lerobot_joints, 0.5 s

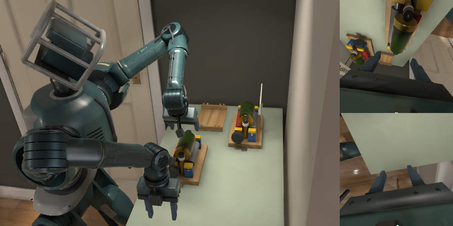R joints 143 37 -147 125 -63 56 147, 363 -202 140, 0 -1 -100, 100 3 0, 58. L joints 120 28 -114 120 106 -100 -6, 351 185 176, 0 51 -86, -100 0 0, 82. Torso joints 383. Base. Camera 635 -919 957, -25 81 -53, 97 23 -9
{"right_j1.pos": 142.9, "right_j2.pos": 36.6, "right_j3.pos": -146.9, "right_j4.pos": 125.5, "right_j5.pos": -63.2, "right_j6.pos": 55.6, "right_j7.pos": 147.5, "right_grip.pos": 53, "left_j1.pos": 120.0, "left_j2.pos": 27.9, "left_j3.pos": -114.4, "left_j4.pos": 120.4, "left_j5.pos": 105.8, "left_j6.pos": -100.3, "left_j7.pos": -6.4, "left_grip.pos": 74, "t1.pos": 383.3, "forward.pos": 0.0, "left.pos": 0.0, "turn_left.pos": 0.0}

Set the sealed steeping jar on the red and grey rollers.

{"right_j1.pos": 142.9, "right_j2.pos": 36.7, "right_j3.pos": -146.9, "right_j4.pos": 125.5, "right_j5.pos": -63.2, "right_j6.pos": 55.6, "right_j7.pos": 147.4, "right_grip.pos": 53, "left_j1.pos": 125.5, "left_j2.pos": 50.5, "left_j3.pos": -101.4, "left_j4.pos": 118.6, "left_j5.pos": 116.4, "left_j6.pos": -96.7, "left_j7.pos": -23.5, "left_grip.pos": 100, "t1.pos": 383.1, "forward.pos": -0.1, "left.pos": 0.1, "turn_left.pos": 0.0}
